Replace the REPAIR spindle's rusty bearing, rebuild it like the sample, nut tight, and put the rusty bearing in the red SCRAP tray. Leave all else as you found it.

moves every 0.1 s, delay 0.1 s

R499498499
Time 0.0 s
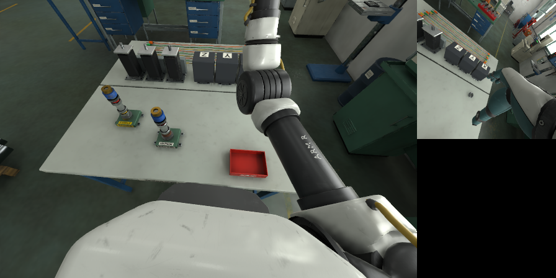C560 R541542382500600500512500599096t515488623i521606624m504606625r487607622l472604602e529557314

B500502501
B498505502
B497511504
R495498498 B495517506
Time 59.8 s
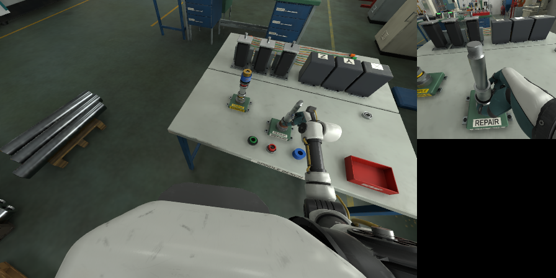C560 R606650367452577543567500575031t515515624i515577626m506544574r490540566l478539560e584619252

Rt501517497i502482496m500500498r500500498l500501498
Rt503532492i504468490m500500497r500500497l501500497
Rt504541487i505462486
Rm500500497r500500497l501501497
Rt504543485i505460484m500500497r500500497l501501497
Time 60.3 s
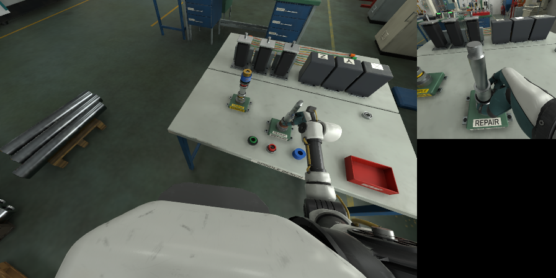C560 R606650367452577543566500575028t515516624i516575625m506544572r490540564l479539557e584619252

Rm500500497
Rm500500497r500500497l500500498
Rm500500497l500500498
hold
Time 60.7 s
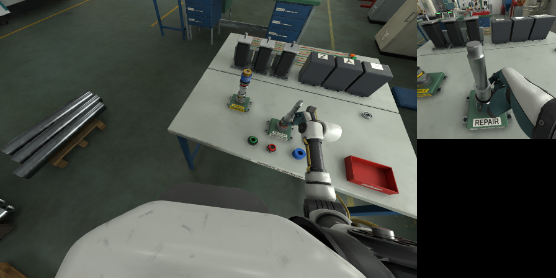C560 R606650367452577543567500575028t515517624i517575625m506544568r490540560l479540554e584619252

R499495500i504459484m500500497r500501498l500501498
R499489500
R499482501
R499475500t506542485m500501498r500501498l500501499
R500466500
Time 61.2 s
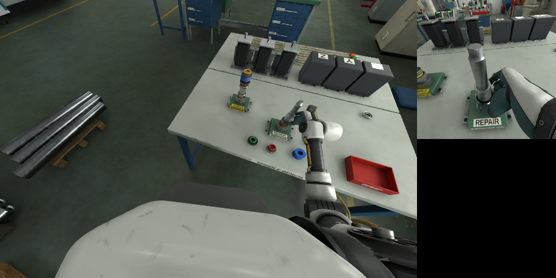C560 R606649366452577542567501575028t512517624i516575625m506544564r490541558l479541552e584619251

R501454499
R501448499t510542485r499502499
R500449499
R500447500
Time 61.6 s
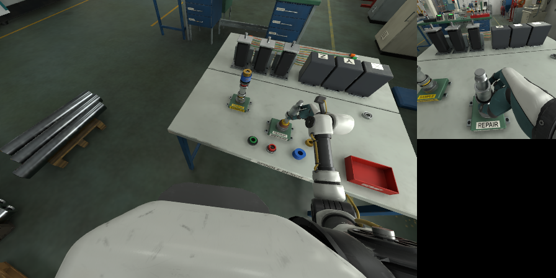C560 R606636366452577542567500575028t513517624i516575625m506545563r490542556l478542551e589616251

R500444500
R500446499
R500450499
R505458499500501500500
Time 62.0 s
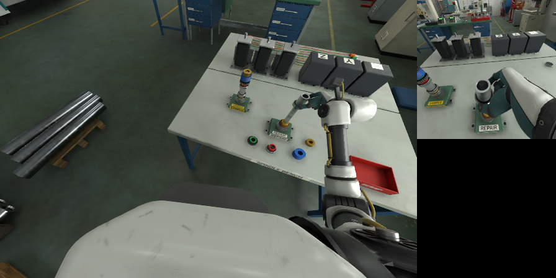C560 R606617367452577543567500575028t515517624i516575625m506545563r490543556l478542551e594611254

R515471498499503500500
R527488497500507500500
R540502495500511500500
R545517494500513500500
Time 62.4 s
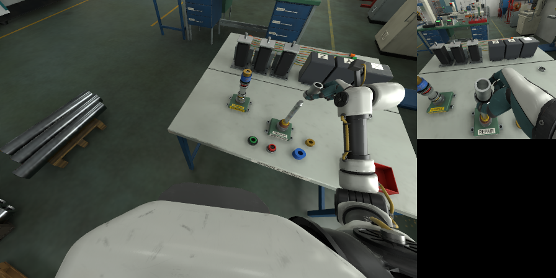C560 R612605366454577545570500572028t517517624i516575625m506545563r490543556l478542551e601605256

R544527494500514500500
R536537495500513500500
R530543496500512500500
R525548496500512500500
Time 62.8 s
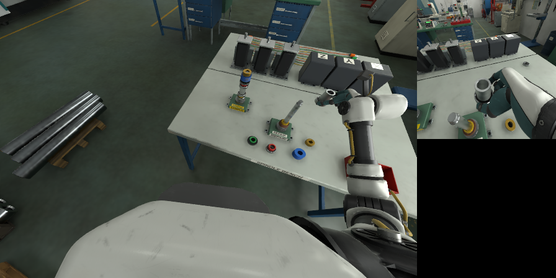C560 R630615365463577552581500558028t517517624i516575625m506545563r490543556l478542551e602604252

R523549496500512499500
R522550496500511499500
R522549496501511499500
R521549497501510500500
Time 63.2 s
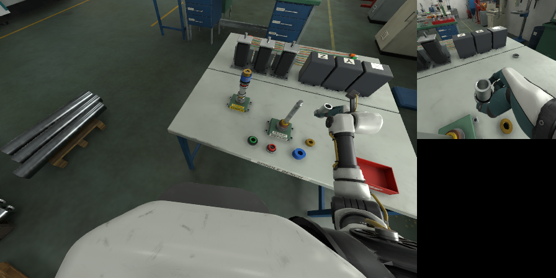C560 R640635364471577557589500545028t517517624i516575625m506545563r490543556l478542551e597610252

R517549497500509500500
R512547498500507500500
R507546499500505499500
R503538499
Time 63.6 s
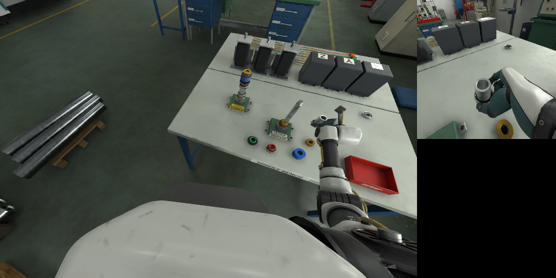C560 R648656363478576560594501534028t517517624i516575625m506545563r490543556l478542551e591613258

R500529499
R499518499
R499512499
R499507499t501523495i501478495
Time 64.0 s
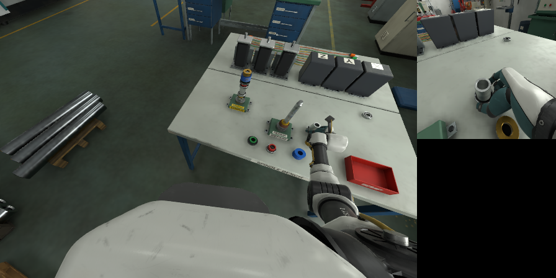C560 R650669363480577561595500532028t517517624i516575625m506545563r490543556l478542551e587613264

Rt499500500i500499500
Rt500498500i500502500
Rt500496500i501504500
Rt500490499i500510500m500499503r500499502l500499501
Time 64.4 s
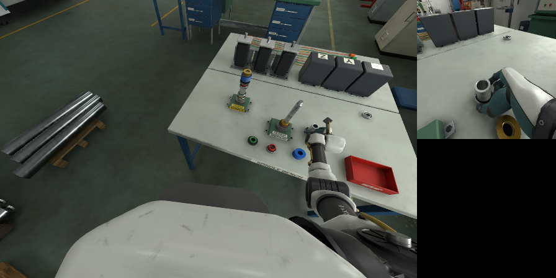C560 R650671363480577561595499532031t516515625i516577625m506545563r490543556l478542551e586612266

Rt499488499i500514500m500499507r501497503l500500503
Rt499493500i499508500m500498507r500498506l500499503
Rt499499500i500501500m500499507r500499504l501498506
R498497498i499497500m500500505r500500503
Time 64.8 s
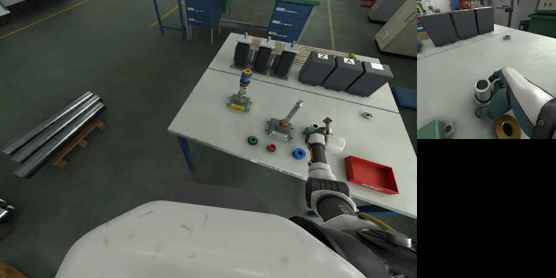C560 R650672363480577561595500532047t516504624i516589626m506544569r490540559l478541553e586612266

R498496498t499502500r500500502l500500503
R499495499r500500502l500500502
Rm500500501r500500502
Rt500501500r500500502
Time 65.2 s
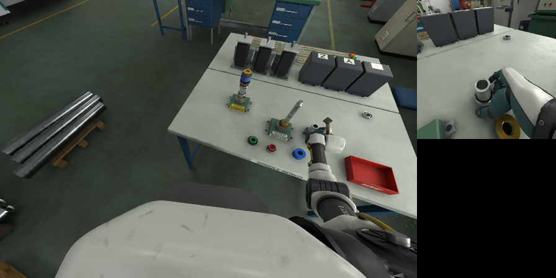C560 R650671363480577561595500532044t515506624i515587626m506543573r490540563l478540558e586613265

Rr500500502
Rr500500502l501500501
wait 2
R498497498
R498497497
hold
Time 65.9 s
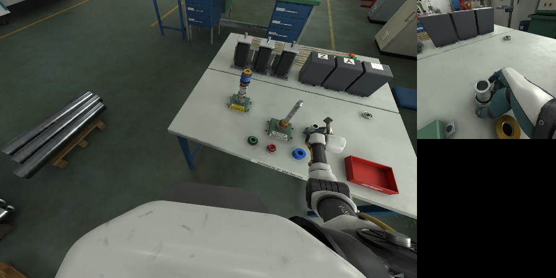C560 R650671363480577561595500532043t515507624i515587626m506543574r490540566l479539560e586613265

R498497499
hold
hold
R499492497
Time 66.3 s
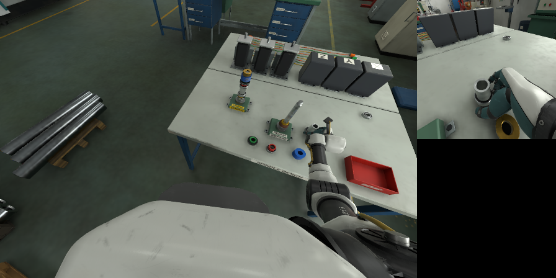C560 R650671363480577561595500532043t515507624i515587626m506543574r490540566l479539560e586613265

R500485494
R502474490
R501466487500499500500t500506500i500496500
R493461486500495500500
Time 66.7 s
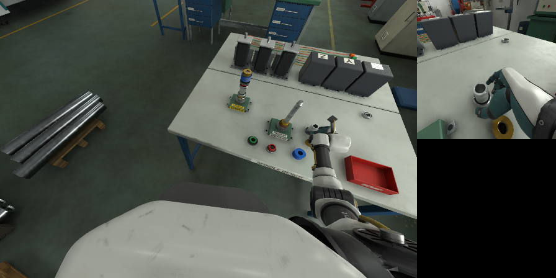C560 R650664360480577561595500532043t515507624i515586626m506543574r490540566l479539560e588614260

R481465487500490501500i500496500
R470474491500484500500t500504500i500496500
R463483494500482500500t500503500i501496500
R460488496500481500500t500502500i500497500
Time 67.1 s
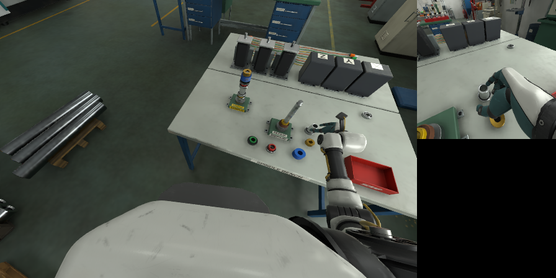C560 R642653356471577557589500546034t515513624i515581626m506543574r490540566l479539560e595613247

R460489498500480501500t500505500i500494499m500500499r500500499l500500499
R458492500500480501500t500500501i499500500m500500501r500499500l500499500
R457495504500482500500t500499500i500501500r500500501
R457502510500486500500m500500501r500500501
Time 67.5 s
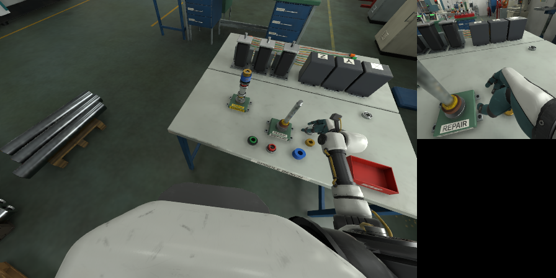C560 R626649355457577548574500567030t515516625i515577625m506543574r490540566l479539559e597612240

R460507518500491500500
R465508522
R471506523
R479502518
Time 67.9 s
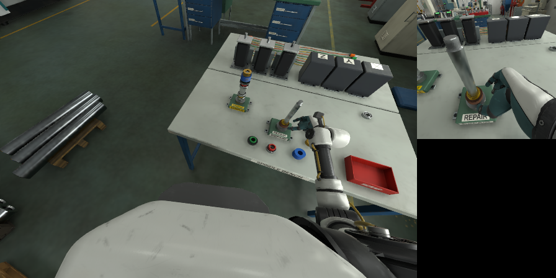C560 R611652362452577543567500575032t515514624i515579625m506543575r490540566l479539560e590617246

R485500512
R492499506
hold
hold
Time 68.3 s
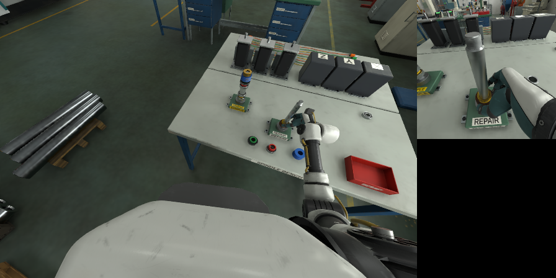C560 R606653367452577543567500574032t515514624i515579625m506543575r490540566l479539560e583620252

R499498499500499500500t500507500i500494500
Rt500513500i500488500
Ri500488500
Rt500501500i500498500
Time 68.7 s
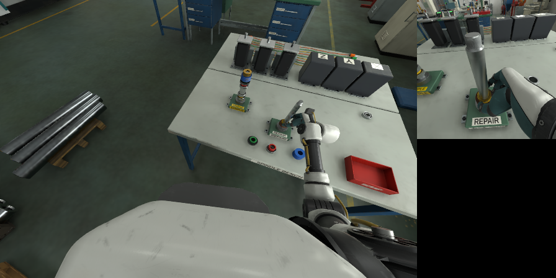C560 R606653366452577542566500575021t515522624i515572626m506543575r490540566l479539560e583620252

Rt501505499i501494498m500500498r500500499l500501499
Rt501511497i502487496m500500497r500500497l501500497
Rt501517496i502484496m500500497
Rm500500497r500500497l501500497
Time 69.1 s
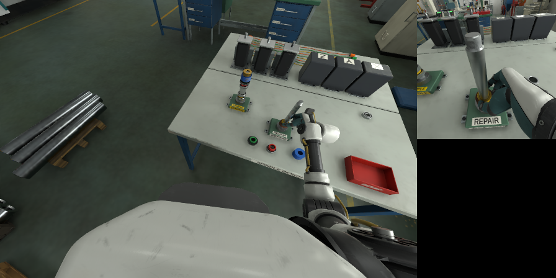C560 R606653366452577542566500575019t515523624i515570625m506543572r490540565l479539558e583620252

Rt501517496i502485496m500500497r500500497l501500497
Rt501516496i502484496m500500497r500500497
Rm500500497r500500497l500500498
Rm500500497r500500497l500500498
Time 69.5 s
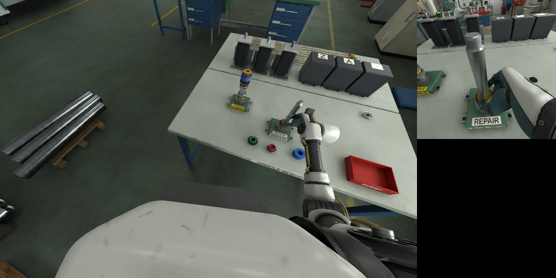C560 R606653366452577542566500575018t515524624i515570625m506543569r490540561l480539555e583620252

hold
Rm500500497r500501497l500501498
R499499500
hold
Rm500501498r499501499l500501499
hold
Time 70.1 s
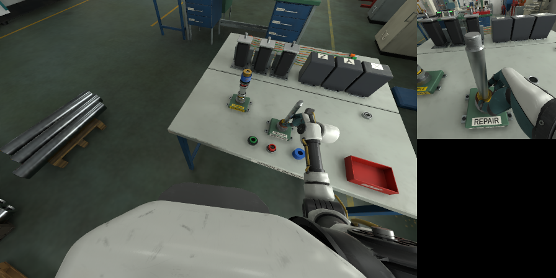C560 R606653367452577542566500575018t515523624i515570625m506543565r491541557l479540552e583620252

hold
R499492499m500501499r500502499l500501499
R499483499
R499470500
R499460500t502512497i501488497
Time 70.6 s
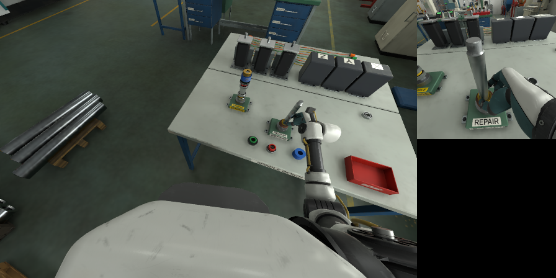C560 R606651366452577542566500575011t515529623i516564624m506545563r490543556l478541551e584619252

R499450500
R499448499t504513497
R499448499t504514496i502487496
R499448499
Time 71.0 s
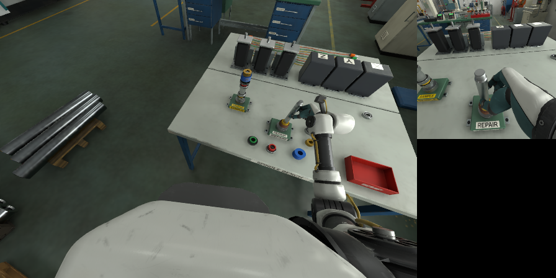C560 R606635366452577542566500575011t513529623i515564624m506545563r490543556l478542551e589616252

R499449499
R499450500
R501453499501501500500
R506460496500502500500t503513497i502489497
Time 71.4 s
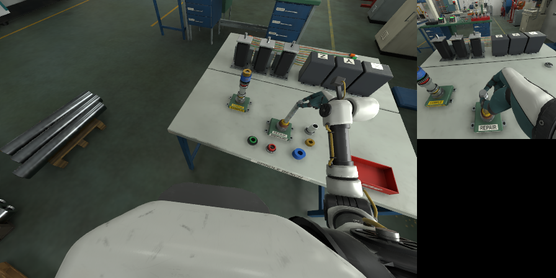C560 R606616366452577542566500575006t514531623i516561624m507545562r490543556l478542551e595611254

R519478490500504500500t500505499i501496499
R532494484500506500500t500504500i501496499
R534506483500507501500t498490504i498511504m500499509r500498507l501498507
R520505489
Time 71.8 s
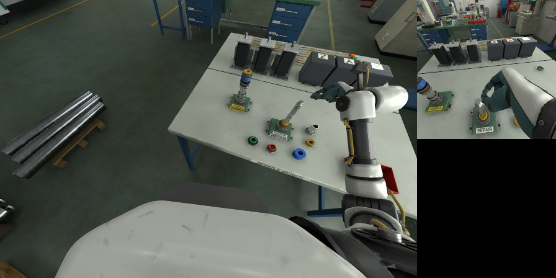C560 R614606363455577545570500571000t517541621i517553622m507545562r490543556l478542551e604603250

Rt499490503m500499507
hold
R497498501t500497500m500500502r500500502l500500502
R499503500t500487500i500513500r500500502
